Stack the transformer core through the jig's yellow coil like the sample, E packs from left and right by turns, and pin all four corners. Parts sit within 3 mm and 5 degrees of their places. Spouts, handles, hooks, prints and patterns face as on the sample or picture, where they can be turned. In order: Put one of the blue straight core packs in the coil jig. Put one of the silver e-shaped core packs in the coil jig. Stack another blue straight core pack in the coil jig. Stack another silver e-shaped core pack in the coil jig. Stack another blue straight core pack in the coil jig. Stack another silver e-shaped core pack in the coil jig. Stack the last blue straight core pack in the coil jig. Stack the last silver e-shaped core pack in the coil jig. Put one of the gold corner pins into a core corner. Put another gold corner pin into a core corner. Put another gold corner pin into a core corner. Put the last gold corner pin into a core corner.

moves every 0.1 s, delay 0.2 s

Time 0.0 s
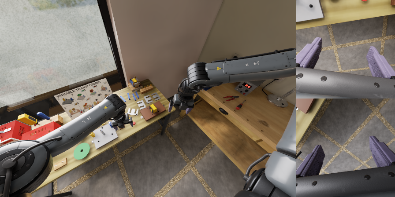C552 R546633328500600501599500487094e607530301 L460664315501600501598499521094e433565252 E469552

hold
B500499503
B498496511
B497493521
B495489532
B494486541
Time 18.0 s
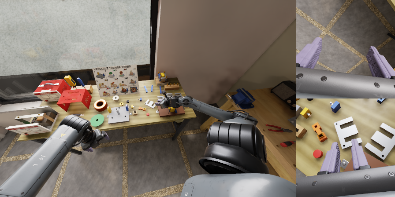C552 R516683380445571544562499578026e617619308 L426664288500600501578499563094e431565219 E442552

R484530507499493499500
R492527502499496499500e485512504
R498518500
R501510500
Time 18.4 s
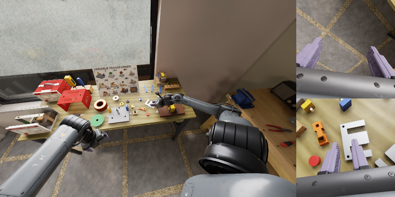C552 R508694384442573536552500585026e607622316 L426664288500600501578499563094e431565219 E442552

hold
hold
hold
R497507501
R494513503
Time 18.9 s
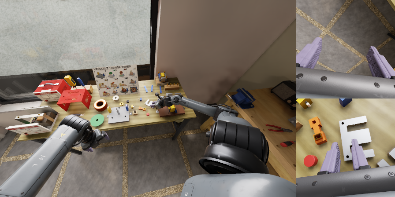C552 R508697384442573535552500585026e607623315 L426664288500600501578499563094e431565219 E442552

R495513502
R498510501
R500506500
hold
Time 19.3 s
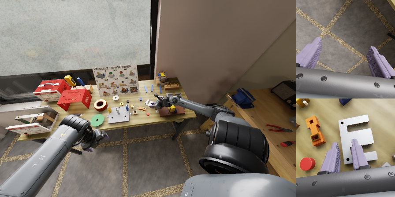C552 R506702384442573535552500585026e603626315 L426664288500600501578499563094e431565219 E442552

hold
R500500500500500500474
hold
hold
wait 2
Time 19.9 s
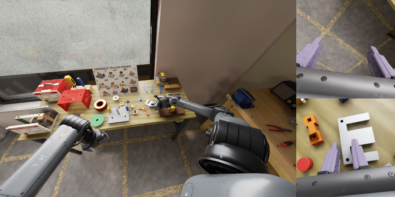C552 R506702384442573535552500585026e603626315 L426664288500600501578499563094e431565219 E442552

hold
hold
hold
R500488500
R501475499500501500500
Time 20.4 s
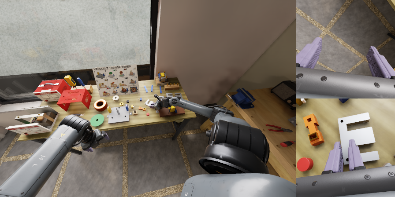C552 R506702384442573535552500585016e603626315 L426664288500600501578499563094e431565219 E442552

R505464498501506501500
R510462494501512501500e519494487
R513473490501515500500
R513485489501517500500
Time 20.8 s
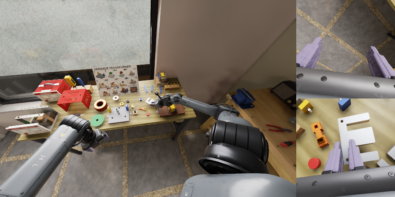C552 R509689383446573541560500580016e609622314 L426664288500600501578499563094e431565219 E442552

R513492489500518501500
R514495489500517501500
R515497489501517500500
R515499488501517500500
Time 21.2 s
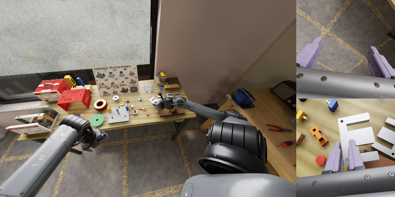C552 R515685377458573554579500561016e614624305 L426664288500600501578499563094e431565219 E442552

R515500488500517500500
R515501489500517500500
R515503489501516500500e502503488
R516506489501515500500
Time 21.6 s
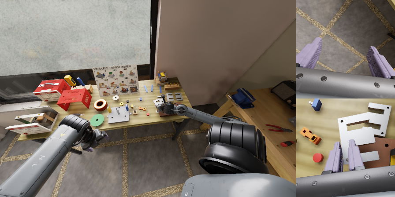C552 R522685372474574563593500538016e615627297 L426664288500600501578499563094e431565219 E442552

R519511490500514500500
R519515492501512500500
R513516496501508500500
R507514500
